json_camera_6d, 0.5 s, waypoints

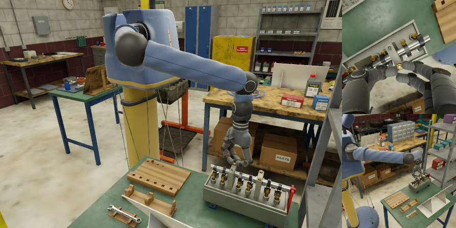R 282 215 952, 2 92 40, -50 -34 80, 0, tips 0 -14 158, 15 14 161, -15 4 157. Camera 763, -2 -91 -41
{"arm": {"position": [0.282, 0.215, 0.952], "rotation": [-0.865, 0.219, -0.452, -0.502, -0.336, 0.797], "gripper": 0.000, "thumb": [0.000, -0.014, 0.158], "index": [0.015, 0.014, 0.161], "middle": [-0.015, 0.004, 0.157]}}

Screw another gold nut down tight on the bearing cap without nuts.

{"arm": {"position": [0.282, 0.218, 0.946], "rotation": [-0.887, -0.173, 0.428, 0.461, -0.365, 0.809], "gripper": 0.000, "thumb": [0.000, -0.006, 0.153], "index": [0.015, 0.004, 0.156], "middle": [-0.015, 0.004, 0.156]}}
